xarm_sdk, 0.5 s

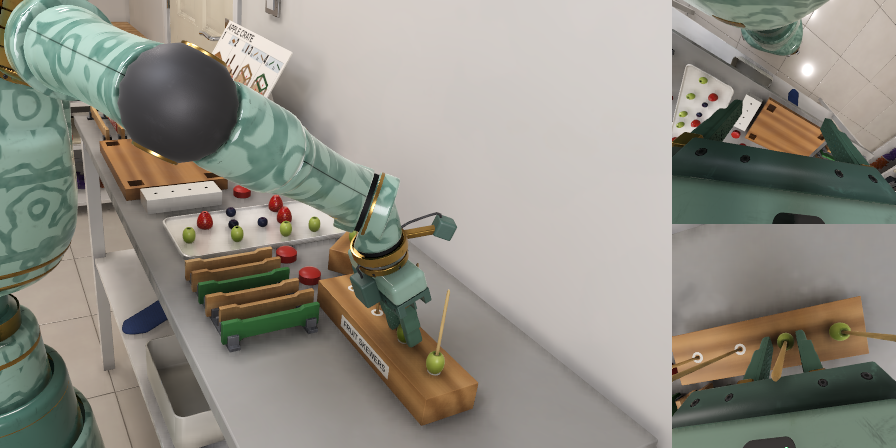R 331 -588 62, 36 -14 -92, -33 -94 1, 33. L 255 138 282, 0 0 -100, 0 100 0, 110. Base. Camera -282 -969 548, 69 58 -43, 67 -74 8
right.set_servo_cartesian([331.2, -587.6, 62.0, 179.2, -22.4, -19.1])
right.set_gripper_position(259)
left.set_servo_cartesian([255.3, 137.8, 282.2, 180.0, -0.1, -180.0])
left.set_gripper_position(850)
base.move(0.0, 0.0, 0.0)

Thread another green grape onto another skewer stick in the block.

right.set_servo_cartesian([321.9, -533.0, 106.7, 179.2, -22.4, -19.2])
left.set_servo_cartesian([255.4, 137.9, 282.2, 180.0, 0.0, -180.0])
base.move(-0.1, 0.1, 0.0)
